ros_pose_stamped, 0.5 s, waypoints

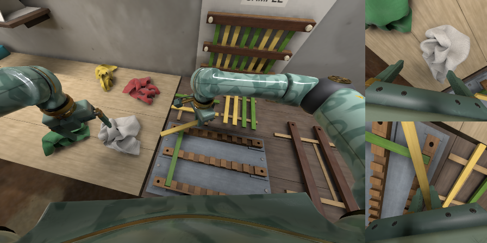R 432 -79 80, 1 0 -100, 94 33 1, 19. L 376 324 128, 0 0 -100, 39 -92 0, 110. Base. Camera 152 -2 519, 54 -2 -84, -3 -100 0
right_pose: {position: {x: 0.4319, y: -0.0792, z: 0.0804}, orientation: {x: 0.578, y: 0.816, z: 0.005, w: 0.004}}
right_gripper: {position: 0.0188}
left_pose: {position: {x: 0.3762, y: 0.3235, z: 0.1275}, orientation: {x: -0.980, y: -0.200, z: -0.001, w: 0.001}}
left_gripper: {position: 0.1100}
base: {forward: 0.0000, left: 0.0000, turn_left: 0.000}

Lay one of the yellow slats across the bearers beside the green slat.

right_pose: {position: {x: 0.3655, y: -0.0435, z: 0.0777}, orientation: {x: 0.243, y: 0.970, z: 0.003, w: 0.001}}
right_gripper: {position: 0.0000}
left_pose: {position: {x: 0.3761, y: 0.3234, z: 0.1278}, orientation: {x: -0.980, y: -0.200, z: -0.001, w: 0.001}}
